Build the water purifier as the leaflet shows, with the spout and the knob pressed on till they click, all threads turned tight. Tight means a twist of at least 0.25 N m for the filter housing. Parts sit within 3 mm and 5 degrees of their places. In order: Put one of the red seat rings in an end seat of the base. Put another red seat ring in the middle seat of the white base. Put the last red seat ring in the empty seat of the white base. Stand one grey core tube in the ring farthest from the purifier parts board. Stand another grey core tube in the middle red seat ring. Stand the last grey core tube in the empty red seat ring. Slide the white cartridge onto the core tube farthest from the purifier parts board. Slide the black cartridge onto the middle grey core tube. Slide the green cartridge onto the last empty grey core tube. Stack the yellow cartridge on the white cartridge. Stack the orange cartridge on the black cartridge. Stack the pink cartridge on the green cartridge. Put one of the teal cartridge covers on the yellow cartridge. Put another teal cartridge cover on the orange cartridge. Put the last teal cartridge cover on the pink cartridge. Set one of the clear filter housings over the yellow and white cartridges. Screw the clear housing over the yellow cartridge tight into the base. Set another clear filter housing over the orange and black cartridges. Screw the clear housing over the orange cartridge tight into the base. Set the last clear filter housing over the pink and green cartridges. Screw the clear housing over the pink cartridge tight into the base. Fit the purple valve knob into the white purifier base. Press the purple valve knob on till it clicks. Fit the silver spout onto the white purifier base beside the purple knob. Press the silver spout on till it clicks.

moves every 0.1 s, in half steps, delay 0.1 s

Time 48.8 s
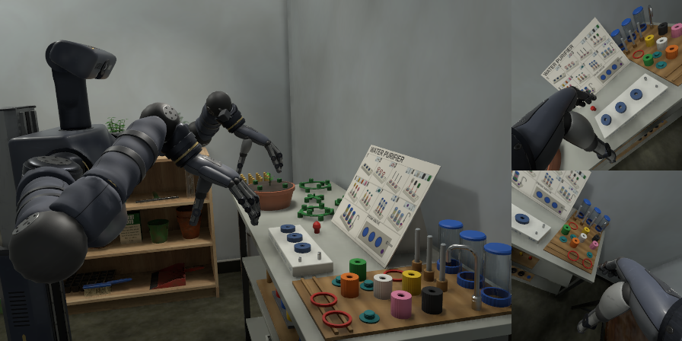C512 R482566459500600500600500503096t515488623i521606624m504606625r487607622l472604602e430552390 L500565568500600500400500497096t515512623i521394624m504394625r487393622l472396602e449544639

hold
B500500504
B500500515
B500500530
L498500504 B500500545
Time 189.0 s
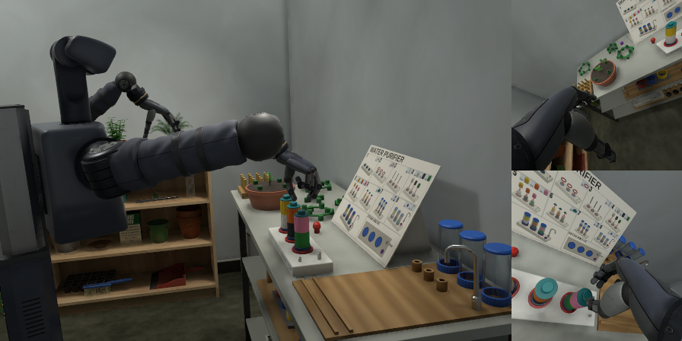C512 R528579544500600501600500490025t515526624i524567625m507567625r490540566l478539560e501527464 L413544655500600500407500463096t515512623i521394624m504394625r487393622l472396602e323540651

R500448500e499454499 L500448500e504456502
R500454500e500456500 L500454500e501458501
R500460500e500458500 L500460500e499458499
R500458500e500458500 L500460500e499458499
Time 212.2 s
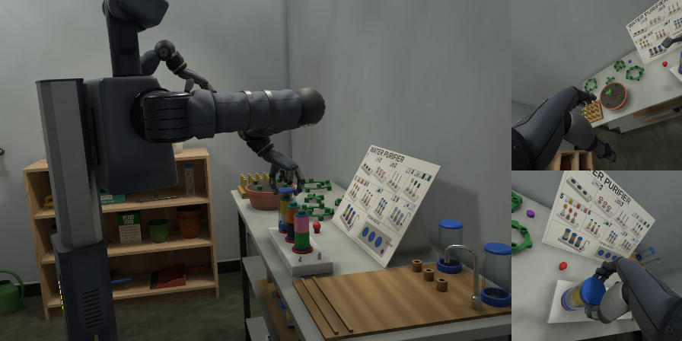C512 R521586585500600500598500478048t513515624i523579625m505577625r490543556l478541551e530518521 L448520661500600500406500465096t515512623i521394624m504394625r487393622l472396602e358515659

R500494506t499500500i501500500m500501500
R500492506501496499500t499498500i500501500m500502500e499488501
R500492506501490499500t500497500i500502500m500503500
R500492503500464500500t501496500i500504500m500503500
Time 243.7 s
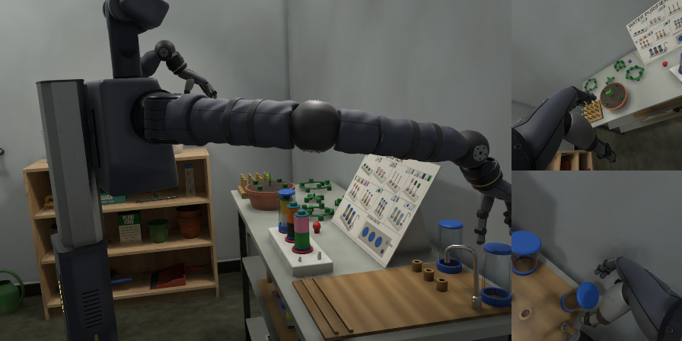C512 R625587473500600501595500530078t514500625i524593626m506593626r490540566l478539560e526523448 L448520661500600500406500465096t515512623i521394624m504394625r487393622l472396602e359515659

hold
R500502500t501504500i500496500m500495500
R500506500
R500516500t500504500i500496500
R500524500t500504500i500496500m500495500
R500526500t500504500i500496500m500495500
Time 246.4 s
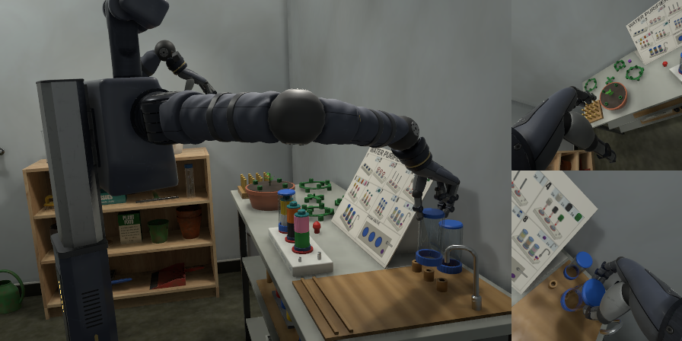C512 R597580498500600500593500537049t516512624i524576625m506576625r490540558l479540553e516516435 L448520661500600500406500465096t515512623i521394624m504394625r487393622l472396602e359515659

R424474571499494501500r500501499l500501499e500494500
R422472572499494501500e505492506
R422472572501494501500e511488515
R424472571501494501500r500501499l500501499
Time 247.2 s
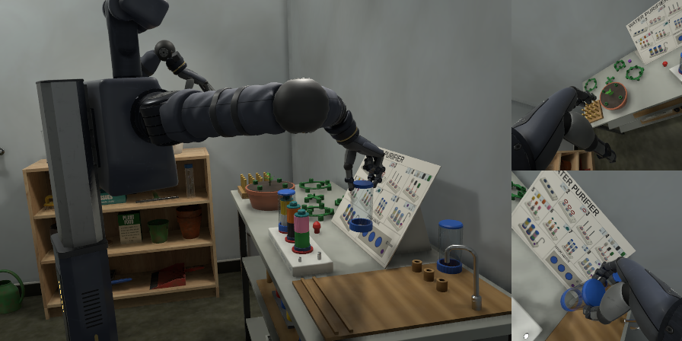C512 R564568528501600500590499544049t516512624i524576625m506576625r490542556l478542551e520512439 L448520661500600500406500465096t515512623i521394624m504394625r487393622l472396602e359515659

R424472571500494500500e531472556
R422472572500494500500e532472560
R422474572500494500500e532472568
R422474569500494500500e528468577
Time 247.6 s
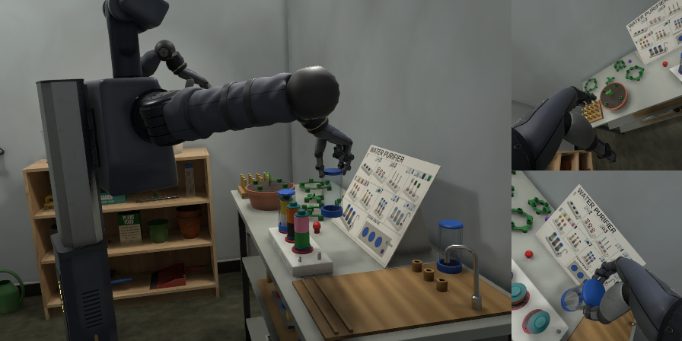C512 R547562543500600500588500548049t516512624i524576625m506576625r490542556l478542551e526507450 L448520661500600500406500465096t515512623i521394624m504394625r487393622l472396602e359515659

R422476569
R425478569501496501500
R436488560500494503500
R451498544499494501500
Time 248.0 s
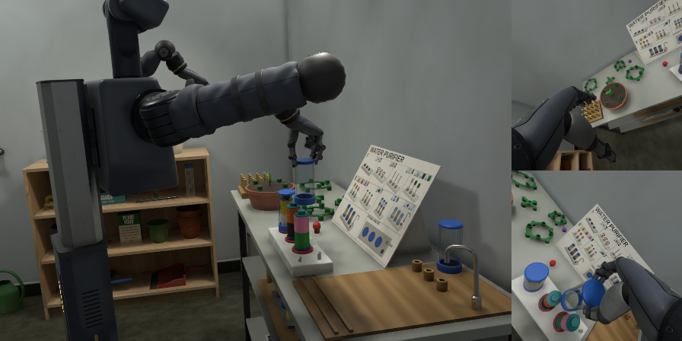C512 R531557558501600500586499551049t516512624i524576625m506576625r490542556l478542551e532501467 L448520661500600500406500465096t515512623i521394624m504394625r487393622l472396602e359515659

R473502524500496500500
hold
hold
hold
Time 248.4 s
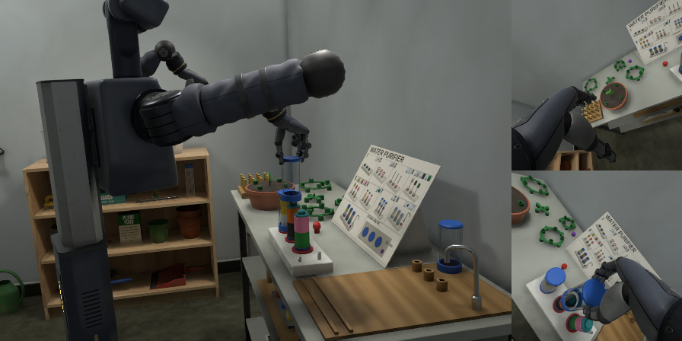C512 R524557565500600500585500553049t516512624i524576625m506576625r490542556l478542551e534500476 L448520661500600500406500465096t515512623i521394624m504394625r487393622l472396602e359515659

R501504501497500497500
R503508503493500495500
R503508503
R501508501
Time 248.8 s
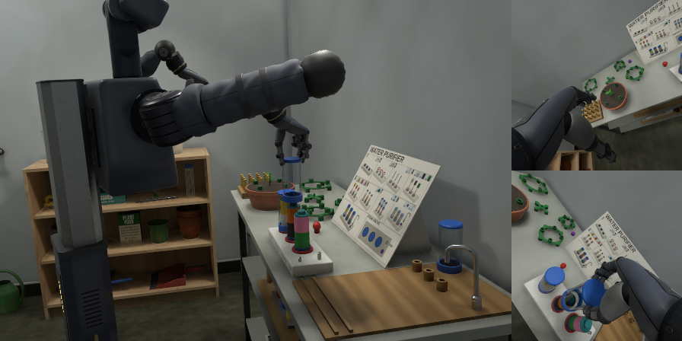C512 R525558564502600498585500553049t516512624i524576625m506576625r490542556l478542551e534500478 L448520661500600500406500465096t515512623i521394624m504394625r487393622l472396602e359515659

R500510500499500499500
R499514499
R499534499e504512504
R500556500e507524505
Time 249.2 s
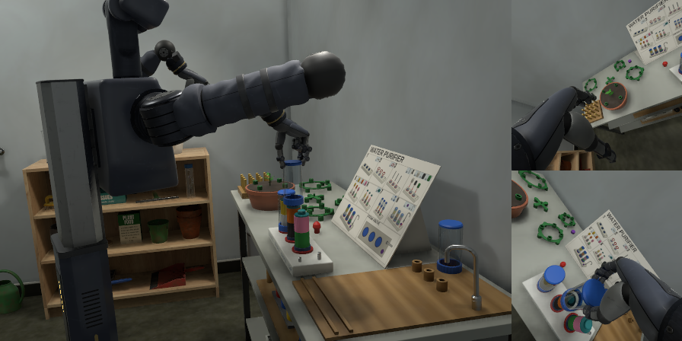C512 R525560565503600496585500553049t516512624i524576625m506576625r490542556l478542551e534501479 L448520661500600500406500465096t515512623i521394624m504394625r487393622l472396602e359515659

R500574500e508536512
R500580500t500519498m500489497r500501500e509542510
R500572500e508540509
R500558500e505530509
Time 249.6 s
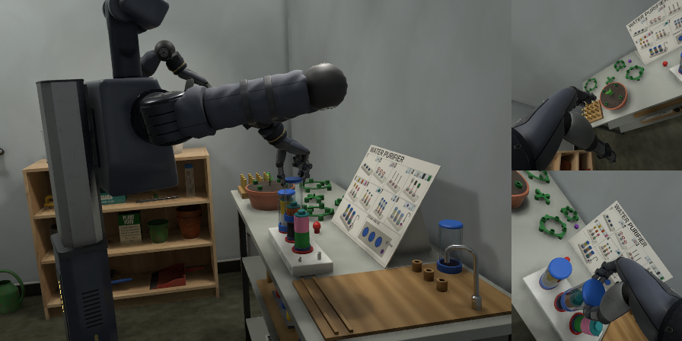C512 R525575565503600496585500553049t516512624i524576625m506576625r490542556l478542551e536507481 L448520661500600500406500465096t515512623i521394624m504394625r487393622l472396602e359515659

R499538499
R499522499
R500514500
R500510500
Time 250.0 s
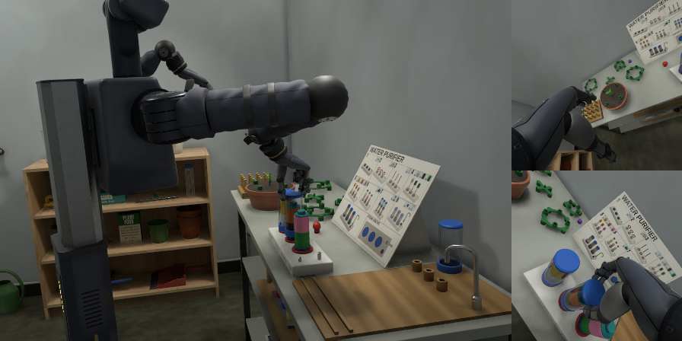C512 R525584565503600496585500553049t515512624i524576625m506576625r490543556l478542551e536512483 L448520661500600500406500465096t515512623i521394624m504394625r487393622l472396602e359515659

hold
hold
hold
R500502497505516503500
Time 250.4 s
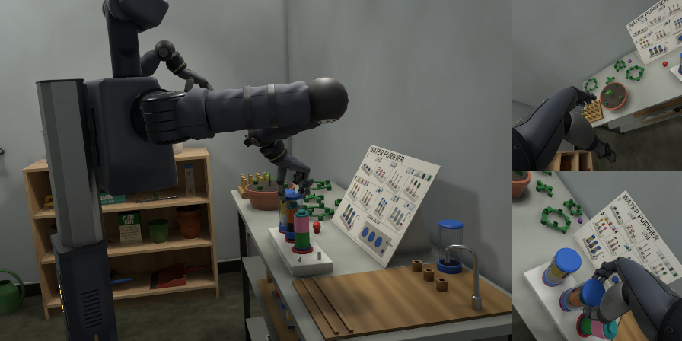C512 R525585565503600496585500553049t515512624i524576625m506576625r490543556l478542551e536513483 L448520661500600500406500465096t515512623i521394624m504394625r487393622l472396602e359515659

R499502496508536506500
R497502497505562503500
R497502497501586501500e500520581
R496502498500598500500e496512592
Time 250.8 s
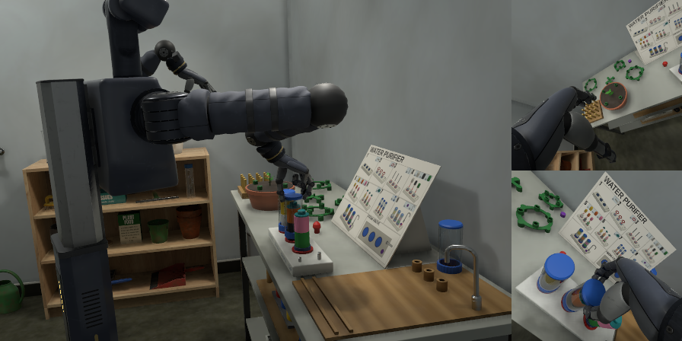C512 R525585565500600501597500523049t515512624i524576625m506576625r490543556l478542551e537516487 L448520661500600500406500465096t515512623i521394624m504394625r487393622l472396602e359515659

R496502498499594501500e491490592 Le499500499
R496502498497560500500e491480562
hold
R496502498500504500500
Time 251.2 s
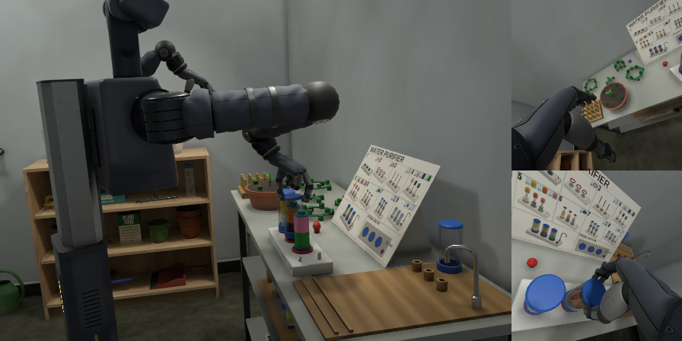C512 R525585564501600500595499470049t514513624i524576625m506577625r490543556l478542551e535515503 L448520661500600500406500465096t515512623i521394624m504394625r487393622l472396602e359515659

Rt502518498
hold
Rt502514499i499493499m500491498
R497500500t500505500i500498500m500497500
R497498500499498501500t500499500i500501500m500501500
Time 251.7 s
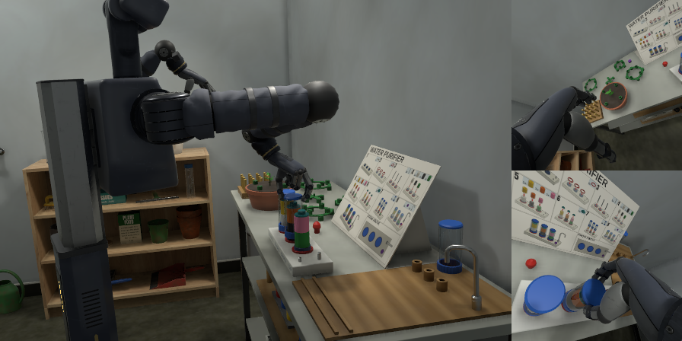C512 R525585564501600500595499470049t515513625i524577625m506577625r490543556l478542551e535515504 L448520661500600500406500465096t515512623i521394624m504394625r487393622l472396602e359515659

R497496500500494500500t499498500i500502500m500502500
R497494500500484500500t499497500i500503500m500503500
R499496501501448501500t499495500i500503500m500503500
R500498500501412501500t500498500i500505500m500505500r500498503l501498502e507474424
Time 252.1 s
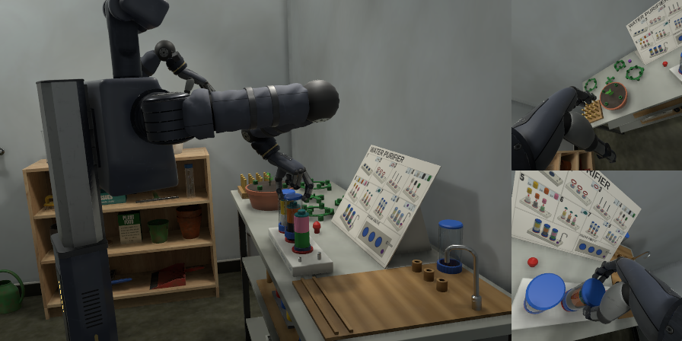C512 R524585564500600500597500475054t515511625i524580626m506580626r490543556l478542551e535514503 L448520661500600500406500465096t515512623i521394624m504394625r487393622l472396602e359515659

R500498497500394500500r500498506l500499503
R500498497500392500500t501502500i500502500m500502500r500499504l501498506e497478398
R499500499500392500500r500499503l500499503
R500500500503392500500r500500502l501498503e484482404
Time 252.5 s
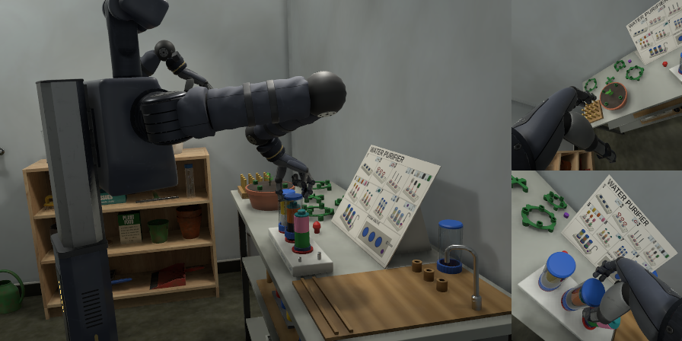C512 R524584564500600499590501544061t515508625i524584626m506584626r490541561l478540554e536509485 L448520661500600500406500465096t515512623i521394624m504394625r487393622l472396602e359515659

R500500500501396501500l501499503
R499498499501402501500r500500502e483458457
R500498500503418500500r500500502l500500502
R504498502503438500500r500500502e490446507
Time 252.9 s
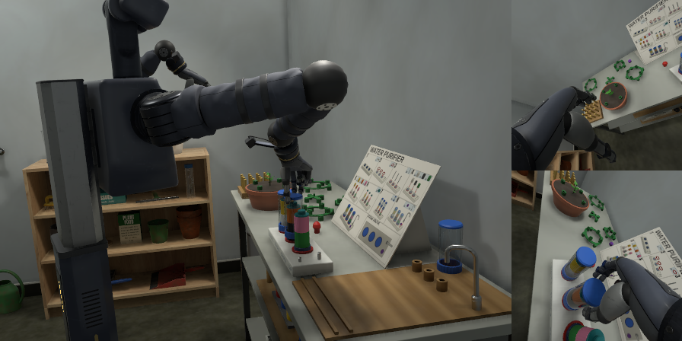C512 R524585564500600499535501594060t515510625i524584626m506584626r490541563l479539558e533504470 L448520661500600500406500465096t515512623i521394624m504394625r487393622l472396602e359515659

R504498502501450501500r500500502
R504498502500454500500e500486508
R503498500501456499500e506536486
R500500497500456500500e510564475
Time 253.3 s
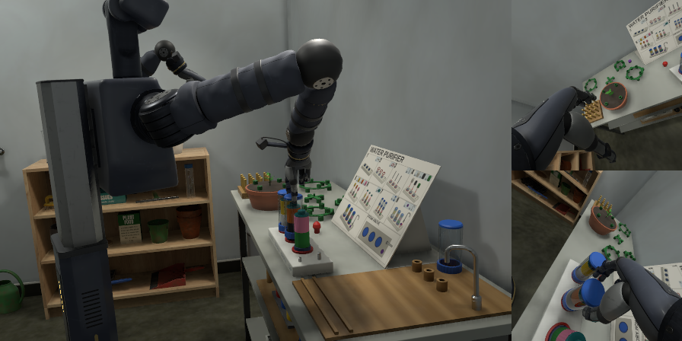C512 R524584564500600500499500600059t515510625i524584626m506584626r490541565l479539559e532496472 L448520661500600500406500465096t515512623i521394624m504394625r487393622l472396602e359515659

R500502497500446500500e511584482
R500502500500430500500e512590495
R500500500500416500500
R500500500500402500500
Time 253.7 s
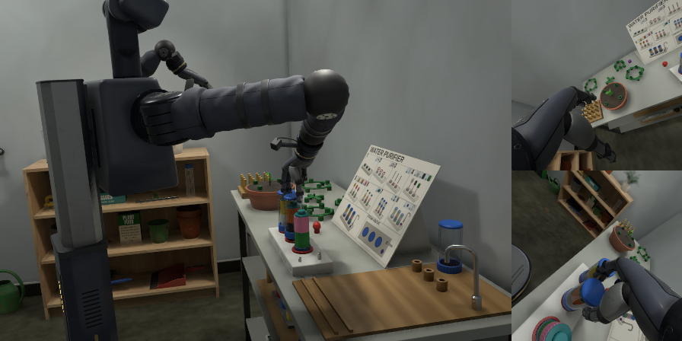C512 R524584564500600500457501590059t515510625i524584626m506584626r490541565l479539559e534512469 L448520661500600500406500465096t515512623i521394624m504394625r487393622l472396602e359515659

R499500501500394500500e514528579
R499500501500390500500
R501498501500390500500e506508602
R500500500500390500500
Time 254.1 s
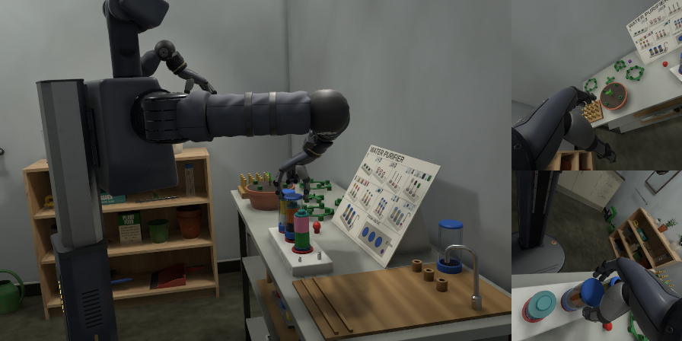C512 R524584564500600500407500537059t515510625i524584626m506584626r490541565l479539559e537519483 L448520661500600500406500465096t515512623i521394624m504394625r487393622l472396602e359515659

R500500500499392499500e494490599
R500502500499392499500e489484593
R501500499500390497500e486480580
R501500499500390497500
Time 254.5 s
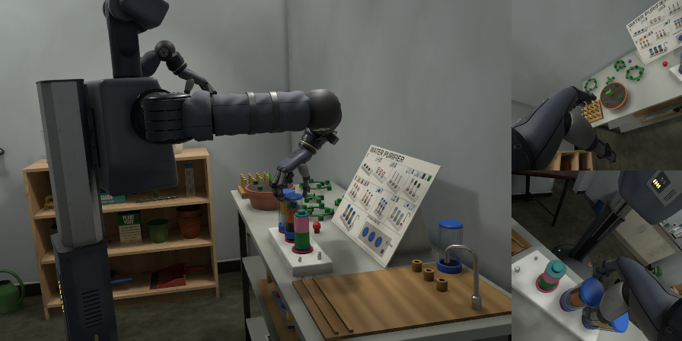C512 R524584565499600501409499460059t515510625i524584626m506584626r490541565l479539559e535519503 L448520661500600500406500465096t515512623i521394624m504394625r487393622l472396602e359515659

R501500499499390496500e484480557
R501500499499390496500e483460550
R501500499499410499500e485458537
R501498499499454499500
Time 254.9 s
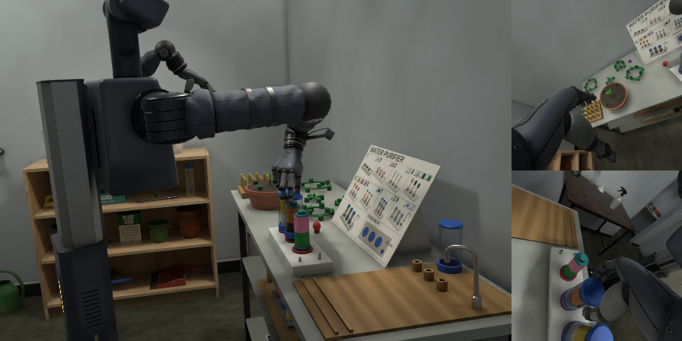C512 R524584564500600501466500406059t515510625i524584626m506584626r490541565l479539559e532514515 L448520661500600500406500465096t515512623i521394624m504394625r487393622l472396602e359515659

hold
R501500499500500500500
hold
hold
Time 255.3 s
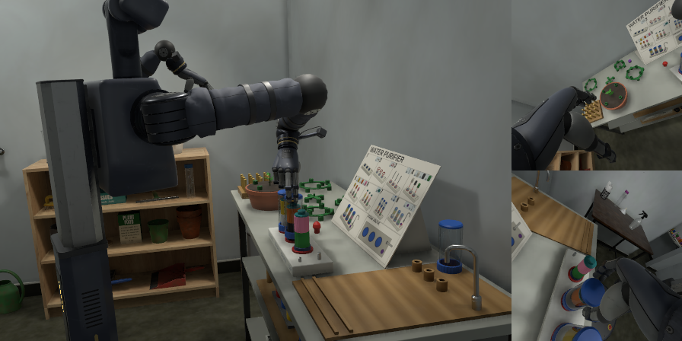C512 R524584564500600500486500401059t515510625i524584626m506584626r490541565l479539559e531511517 L448520661500600500406500465096t515512623i521394624m504394625r487393622l472396602e359516659

hold
hold
R500500500
hold
hold
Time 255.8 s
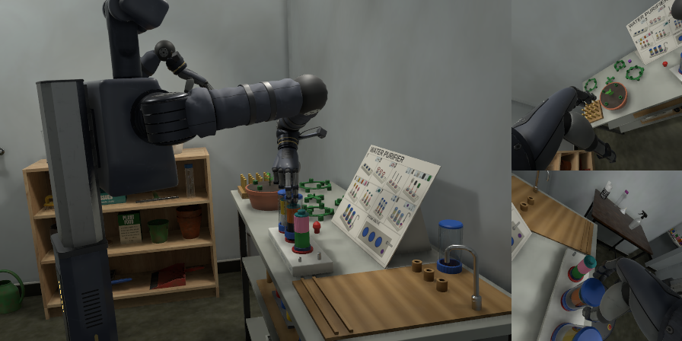C512 R524584564500600500486500401059t515510625i524584626m506584626r490541565l479539559e531511517 L448520661500600500406500465096t515512623i521394624m504394625r487393622l472396602e359516659

R499502501t500502500i499497500m500496500
R499504501t500504500i499496500m500495500
R500506500500504500500i500495500m500495500
R501504499500510500500t500504500i500495500m500499500
R500504500500514500500t500504500i500501500
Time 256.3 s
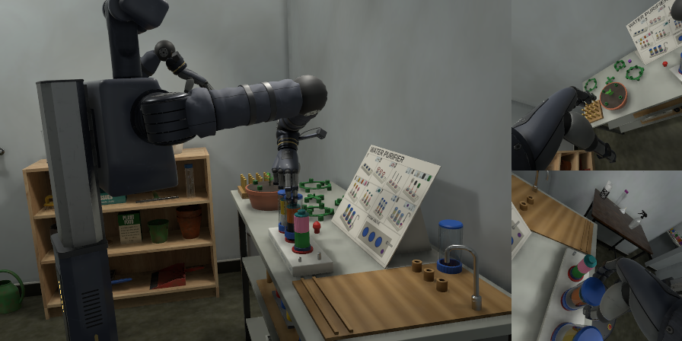C512 R524585564500600500485500401053t515513625i524581626m506581626r490541565l479539559e531512518 L448520661500600500406500465096t515512623i521394624m504394625r487393622l472396602e359516659

R500502500500522500500t500502500i500499500m500498500
R500502500500552500500t501508499i499495499m500494499r500500499l500501499e505506488
R500502500500584500500t502514498i499490499m500491498r500500497l501500497
R501500499500602500500t502516498i499490499m500491498
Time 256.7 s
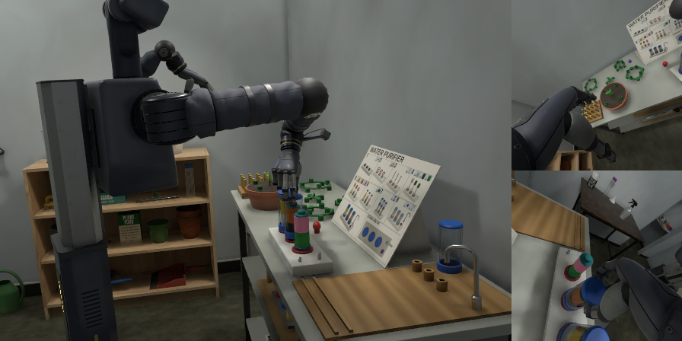C512 R524585564500600500464500407051t515514625i524581626m506580626r490541565l479539559e532513516 L448520661500600500406500465096t515512623i521394624m504394625r487393622l472396602e359515659

R501500499503606500500t502517497i499489499m500490498r500500497l501501497e517512441
R501500499501606499500m500491498r500500497l501500497
R499500499500604500500l500500498e514502423
R499500499501604501500t502518497r499500497l500500498
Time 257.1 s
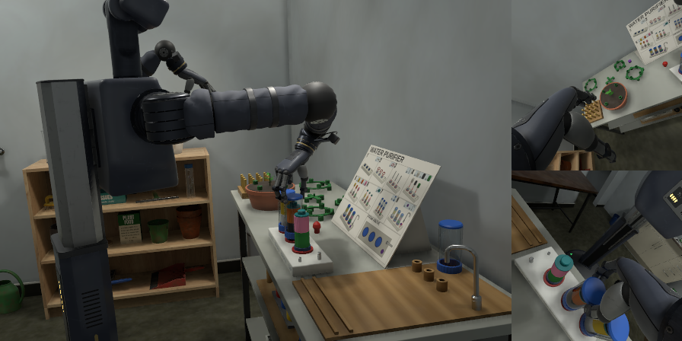C512 R524586565501600500410500457049t515515624i524579625m506578625r491541561l479540555e535516505 L448520661500600500406500465096t515512623i521394624m504394625r487393622l472396602e359515659

R501500499500606500500e507494408
R500500497500606500500r500501497l500501498
R499500499501604499500e495480408
R499500499501604499500
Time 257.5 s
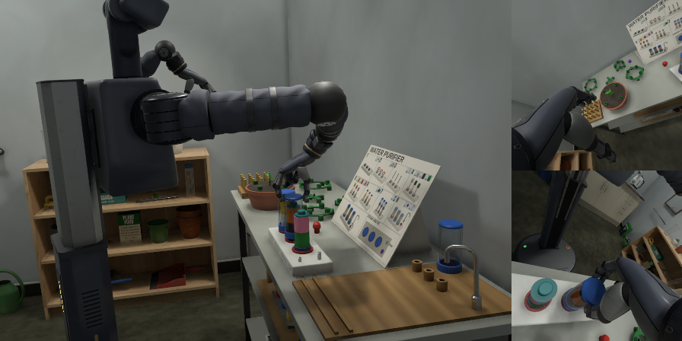C512 R524586565500600499403500523049t515514624i524579626m506578625r490541559l479540553e537515487 L448520661500600500406500465096t515512623i521394624m504394625r487393622l472396602e359516659

R499500499501604499500t503518497r499501498l500501499
R499500499500592500500e486452451
R497500500500580500500
R497500500500562500500e487426504
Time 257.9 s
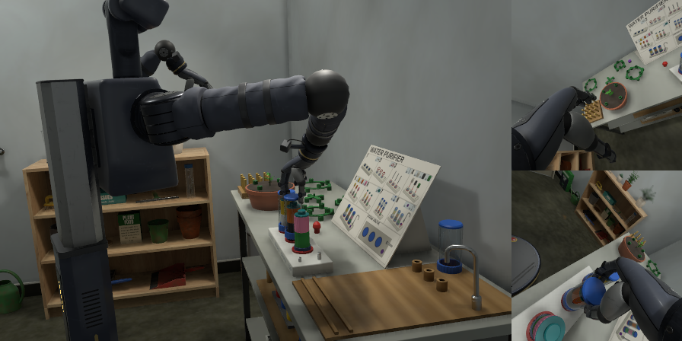C512 R524586564500600500452500588049t514514624i524579626m506578625r490542556l478541551e534508472 L448520661500600500406500465096t515512623i521394624m504394625r487393622l472396602e359515659

R497500500501544499500
R497500500500532497500
R497500500499530499500e485434537
R496500498497530500500e489456526
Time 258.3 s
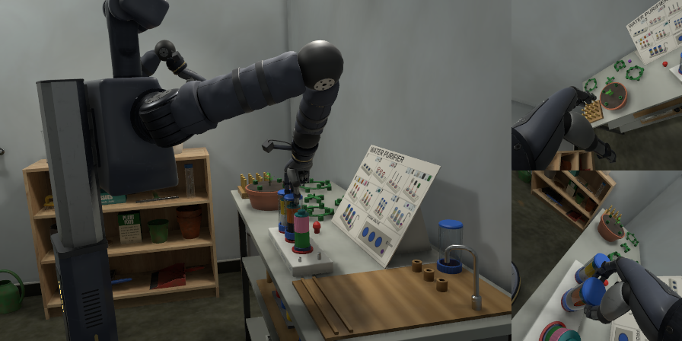C512 R524586564500600501487499599049t514514624i524578626m506577625r490542556l478541551e532494474 L449520661500600500406500465096t515512623i521394624m504394625r487393622l472396602e359515659

R494500500497532500500e500504494
R496500498499536499500t505519497r500501500l500501500
R499500499501538499500
R497502500499552499500
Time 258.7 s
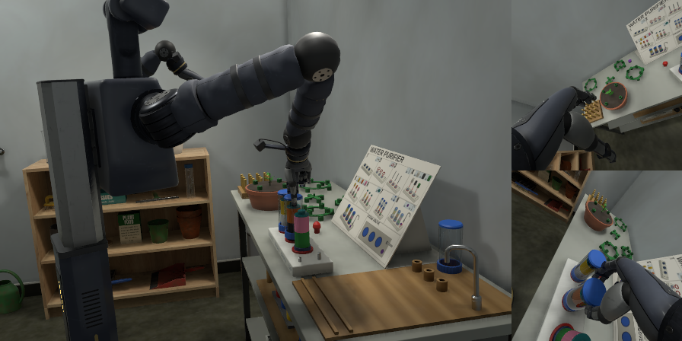C512 R524586564499600500511500599049t513514624i524578625m506577625r490542556l478541551e531493474 L449520661500600500406500465096t515512623i521394624m504394625r487393622l472396602e359515659

R497500500499574499500e514554501
R497500500499594499500
R496500501499602499500e516530569
R497500503499606499500
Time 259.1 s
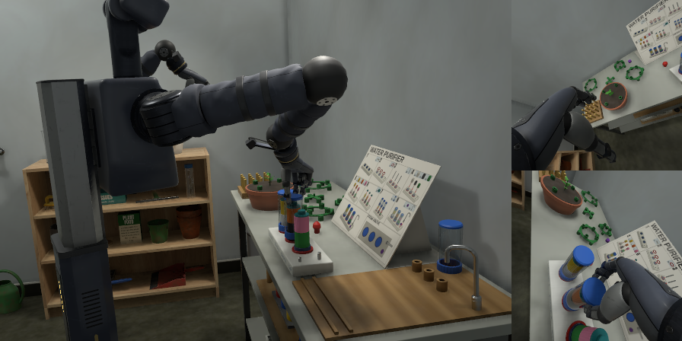C512 R524586564499600500558500581049t515514624i524578626m506578625r490543556l478542551e534504474 L449520661500600500406500465096t515512623i521394624m504394625r487393622l472396602e359515659

R497500503499606499500e510516604
R497500503499606499500
R497500503496606498500e495522606
R497500503496582498500
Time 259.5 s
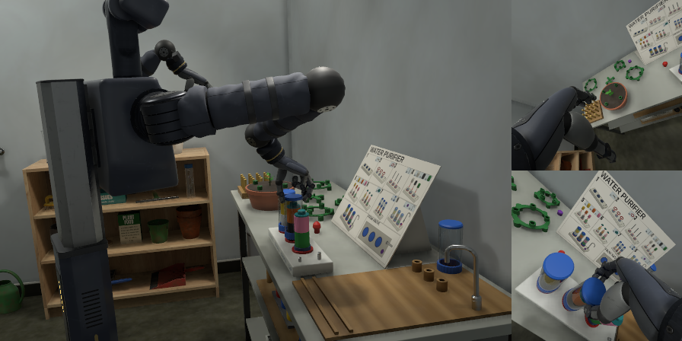C512 R524586564499600501598501517049t515514624i524578626m506578625r490543556l478542551e536508493 L448520661500600500406500465096t515512623i521394624m504394625r487393622l472396602e359515659

R497498503497540500500
hold
R499500501499500499500t505518497i498490498
hold
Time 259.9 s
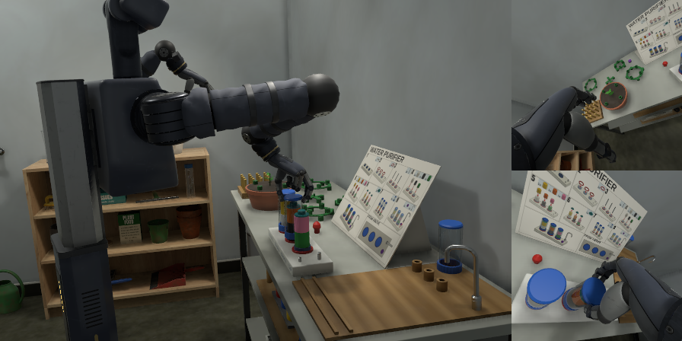C512 R524586564499600501598501480049t515515624i524579626m506578625r490543556l478542551e535511502 L448520661500600500406500465096t515512623i521394624m504394625r487393622l472396602e359516659

R498498504
Rt502509499i499494499m500496499
R500496503t499500500i501500500m500499500
R500494503500494500500t500498500i501501500m500501500
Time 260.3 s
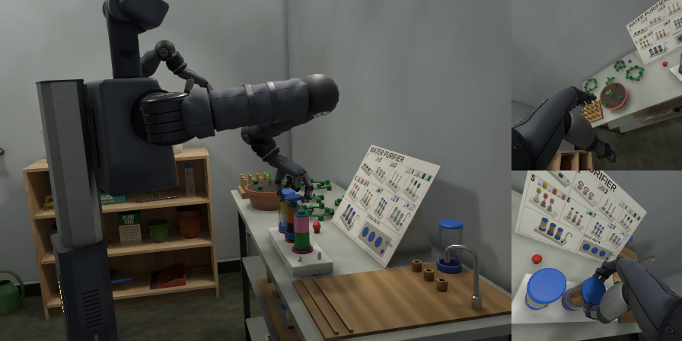C512 R524586564500600500598500480049t516515624i523579625m505578625r490543556l478542551e535511503 L448520661500600500406500465096t515512623i521394624m504394625r487393622l472396602e359516659

R500492503500490500500t500497500i500502500m500503500
R500492503500468500500t500496500i500503500m500504500
R499496501500430500500i500504500e503478446
R500498500500402500500i500502500
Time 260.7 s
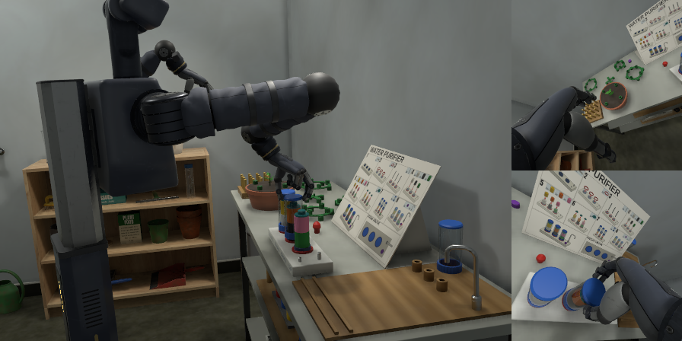C512 R524585565500600500600500491055t516511624i524582625m505582625r490543556l478542551e535510500 L448520661500600500406500465096t515512623i521394624m504394625r487393622l472396602e359516659

R500498497500390500500m501501500r500499504l500500502e499480397
R502500496500390500500m501501500l501498505
R500500497501390499500r501497504l500498503e486482403
R500500500501396499500r500499505l501498505
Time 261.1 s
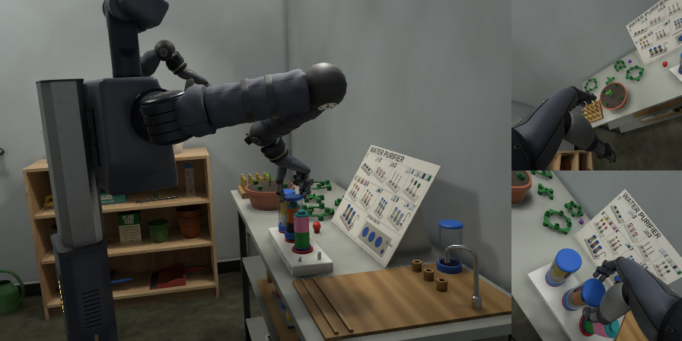C512 R524585564499600499579501561059t515509624i524584625m506583625r490542559l478541553e535506481 L448520661500600500406500465096t515512623i521394624m504394625r487393622l472396602e359515659

R500500500500408500500t500501500r500499505
R500500500501422501500l501499504e486450491
R501498501501438501500r500500502
R503496500501452499500r500500501e490450522
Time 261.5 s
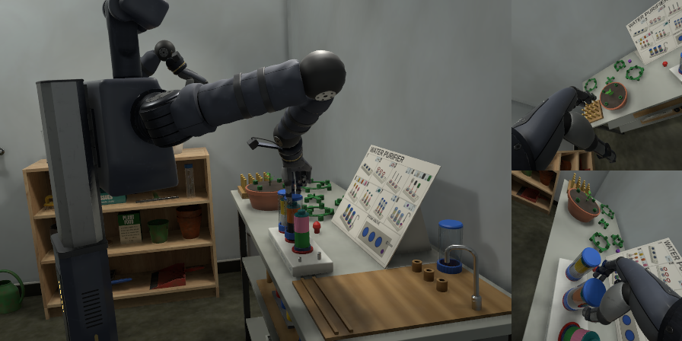C512 R523585564500600499523501597059t515510624i524584625m506583625r490540565l479539558e532499471 L448520661500600500406500465096t515512623i521394624m504394625r487393622l472396602e359515659

R503498500501460499500r500500501e497482511
R503500500500460500500e506526489
R500502500500456500500e513566472
R500502500500452500500e514586471
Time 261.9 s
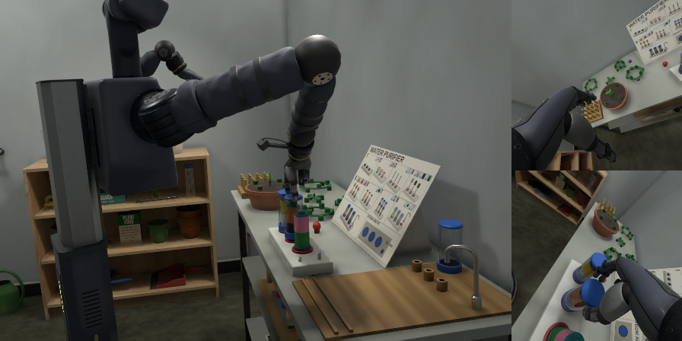C512 R524585565500600499491501600059t515510624i524584625m506583625r490540566l479539559e532495473 L448520661500600500406500465096t515512623i521394624m504394625r487393622l472396602e359515659

R501500499500440500500e512596481
R500500497500422500500
R499500499501408501500
R500500503501398501500
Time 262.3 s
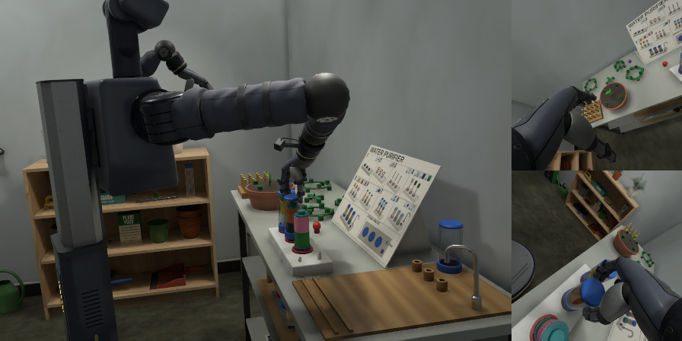C512 R524585564500600499449501586059t515510624i524584625m506583625r490540566l479539560e534513470 L448520661500600500406500465096t515512623i521394624m504394625r487393622l472396602e359515659

R500500503500392500500e512524586
R499500501500390500500
R500498500500390500500e502504598
R499502499499390499500
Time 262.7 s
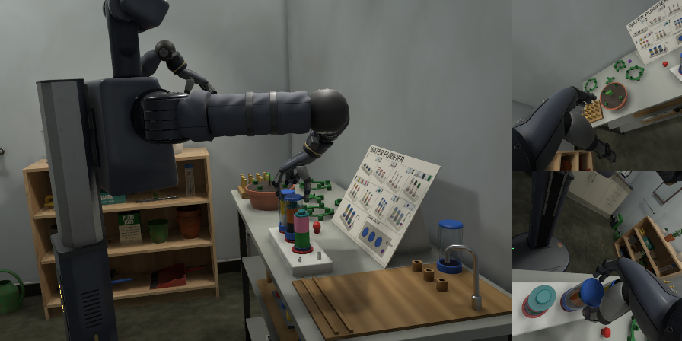C512 R524585565500600500404499527059t515510624i524584625m506584625r490540566l479539560e537519486 L449520661500600500406500465096t515512623i521394624m504394625r487393622l472396602e359515659

R500500500500390497500e490486594
R500502500500390497500e486480590
R501500499500390497500
R501500499497392497500e482482564
